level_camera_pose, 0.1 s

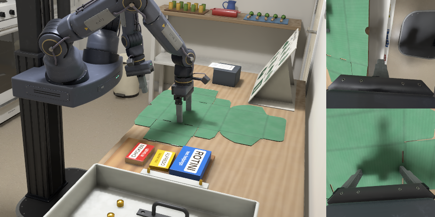R 117 629 1402, 9 100 -3, -33 0 -94, 110. L -44 617 1598, 28 96 -9, -91 29 30, 0. Base. Camera 644, 2 40 92, 100 -6 0
R529657601509600497467500406110 L489654650528596491409529530000 B500500500

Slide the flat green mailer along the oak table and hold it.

R524660602506600495468498405110
